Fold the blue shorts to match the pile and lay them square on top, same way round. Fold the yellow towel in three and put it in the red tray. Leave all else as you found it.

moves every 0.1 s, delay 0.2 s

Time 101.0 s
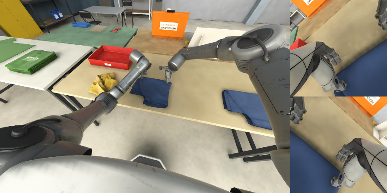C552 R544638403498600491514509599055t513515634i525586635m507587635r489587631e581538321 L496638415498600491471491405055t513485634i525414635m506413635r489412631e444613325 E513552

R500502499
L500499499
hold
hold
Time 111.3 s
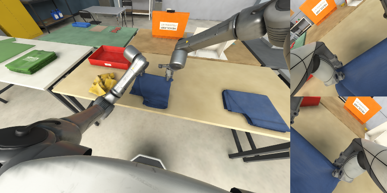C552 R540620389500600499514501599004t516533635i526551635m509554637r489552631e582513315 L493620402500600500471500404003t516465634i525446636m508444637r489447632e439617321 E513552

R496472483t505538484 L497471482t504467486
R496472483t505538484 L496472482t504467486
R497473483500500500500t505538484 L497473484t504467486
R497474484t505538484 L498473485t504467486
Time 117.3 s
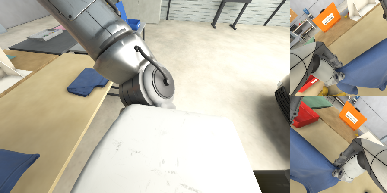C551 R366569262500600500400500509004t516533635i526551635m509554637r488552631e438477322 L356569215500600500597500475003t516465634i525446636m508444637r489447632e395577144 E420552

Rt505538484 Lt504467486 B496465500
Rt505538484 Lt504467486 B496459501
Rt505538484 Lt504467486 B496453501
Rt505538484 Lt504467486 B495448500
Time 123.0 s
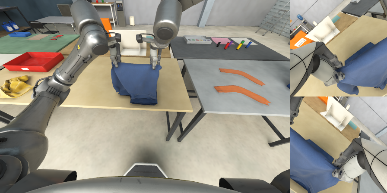C549 R516570367500600500499500600004t516533635i526551635m509554637r488552631e581478300 L467570373499600500485500401003t516465634i525446636m508444637r489447632e401578327 E504549

Rt505538484 Lt504467486
Rt505538484 Lt504467486
Rt505538484 Lt504467486
R501500498t505538484 L501500498t504467486
R502506496t505538484 L502506497t504467486e495498498
R504513495t505538484 L504513496t504467486e487497495
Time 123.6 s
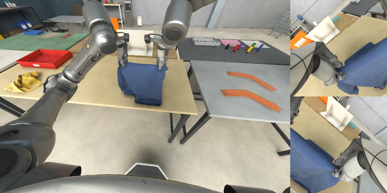C549 R518570367500600500501500600004t516533635i526551635m509554637r488552631e583478298 L470570373499600500483500402003t516465634i525446636m508444637r489447632e403578329 E506549

R504517495500501500500t505538484 L505517496500501500500t504467486e485495494
R505518496t505538484 L504517497t504467486e485494494
R503518497t505538484 L503517498500501499500t504467486e484493493
R502517498t505538484 L502516498t504467486e484492493
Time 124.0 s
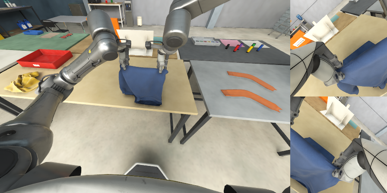C549 R519576365500600500502500600004t516533635i526551635m509554637r488552631e582479300 L472576372499600500482500402003t516465634i525446636m508444637r489447632e399577328 E506549

R501516501t505538484 L501516501t504467486e485491494
R502516503t505538484 L501516503t504467486e487492495
R502515506t505538484 L501515506t504467486e492498496
R502515508t505538484 L502514508t504467486
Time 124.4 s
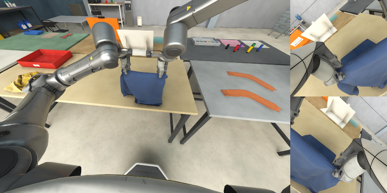C549 R520584366500600500502500600004t516533635i526551635m509554637r488552631e580482303 L472584373500600500481500402003t516465634i525446636m508444637r489447632e391572325 E506549

R502515509t505538484 L502515510t504467486
R502515510t505538484 L502515511t504467486
R502514512t505538484 L502515512t504467486
R502515513t505538484 L502514512t504467486
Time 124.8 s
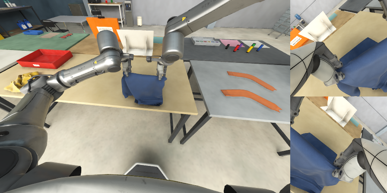C549 R521590370500600500502500600004t516533635i526551635m509554637r488552631e579486307 L473590377500600500481500402003t516465634i525446636m508444637r489447632e391574324 E506549

R502514513t505538484 L502514512t504467486
R502514512t505538484 L502514512t504467486
R502513511t505538484 L502514512t504467486
R502514511t505538484 L502513511t504467486
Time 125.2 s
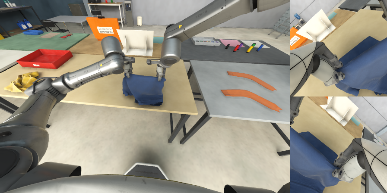C549 R521596375500600500502500600004t516533635i526551635m509554637r488552631e578491311 L473596382500600500481500402003t516465634i525446636m508444637r489447632e392577323 E506549

R502513511t505538484 L502512511t504467486
R503514511t505538484 L502513511t504467486e508512500
R502513511t505538484 L502514511t504467486e509513500
R502513511t505538484 L502513511t504467486
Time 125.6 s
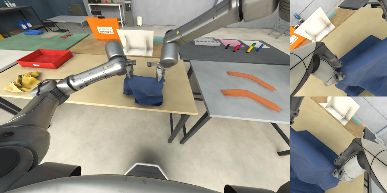C549 R522603381500600500502500600004t516533635i526551635m509554637r488552631e577498316 L474603388500600500481500402003t516465634i525446636m508444637r489447632e395581323 E506549

R502513512t505538484 L502512512t504467486
R503513512t505538484 L502512512t504467486
R503512512t505538484e494516509 L503513512t504467486
R502512512t505538484 L503512512t504467486
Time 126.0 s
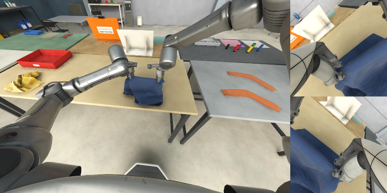C549 R522608386500600500502500600004t516533635i526551635m509554637r488552631e576502318 L474608393500600500481500402003t516465634i525446636m508444637r489447632e396584323 E506549

R502512512t505538484 L502512513t504467486
R502512513t505538484 L502511513t504467486
R502512513t505538484 L502512513t504467486
R502511513t505538484 L502511513t504467486
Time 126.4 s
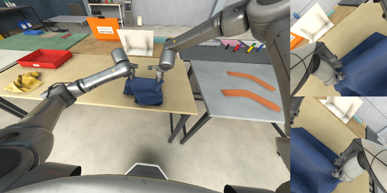C549 R523614392500600500502500600004t516533635i526551635m509554637r488552631e574508321 L475614399500600499481499402003t516465634i525446636m508444637r489447632e399586324 E506549

R502507508t505538484 L501507508t504467486
Rt505538484 Lt504467486
Rt505538484 Lt504467486
Rt505538484 Lt504467486
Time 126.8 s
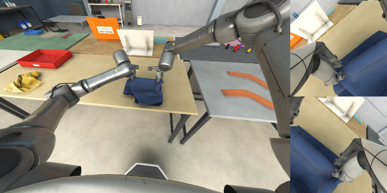C549 R523618396500600500502500600004t516533635i526551635m509554637r488552631e573514323 L475618403500600500481499402003t516465634i525446636m508444637r489447632e402587324 E506549

Rt505538484 Lt504467486
Rt505538484 Lt504467486
R501500499t505538484 L501499500t504467486
R501500499t505538484 L502499501t504467486
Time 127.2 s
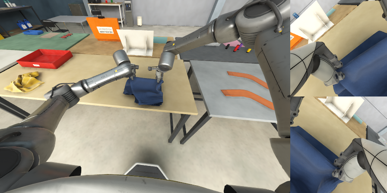C549 R524618396500600500502500600004t516533635i526551635m509554637r488552631e573514323 L475618403500600500481500402003t516465634i525446636m508444637r489447632e402587325 E506549

Rt505538484 Lt504467486
R501499499t505538484 Lt504467486
Rt505538484 Lt504467486
Rt505538484 Lt504467486
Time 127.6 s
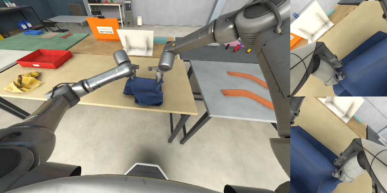C549 R524618397500600500502500600004t516533635i526551635m509554637r488552631e573514323 L476618404500600500481500402003t516465634i525446636m508444637r489447632e402587325 E506549

R501501500t505538484 L500501501t504467486
R501505505t505538484 L501505505t504467486
R501508509t505538484 L502508509t504467486
R502509511500500500500t505538484 L502509511t504467486
R502510511t505538484 L501509511t504467486
